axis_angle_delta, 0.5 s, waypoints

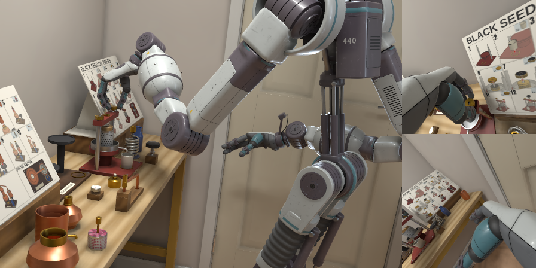R 390 -166 68, 37 83 -42, 87 -46 -16, 119, tips 21 -14 152, 30 130 154, 6 130 154. L 712 179 214, 0 0 -100, -57 -82 0, 19, tips 22 -37 153, 34 -76 155, 8 -77 155. Base. Camera -663 1419 634, 59 -76 -26, -77 -63 11

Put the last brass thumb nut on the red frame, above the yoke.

right position: 0.0 0.0 0.0; thumb: 0.0 0.0 0.0; index: 0.0 0.0 0.0; middle: 0.0 0.0 0.0
left position: 0.0 0.0 -0.1; rotation: 0.00 -0.01 -1.00 33.6; gripper: 0.5; thumb: 0.0 -1.2 -0.3; index: -0.1 0.5 -0.1; middle: 0.0 0.6 -0.2
base: 0.0 0.0 0.0
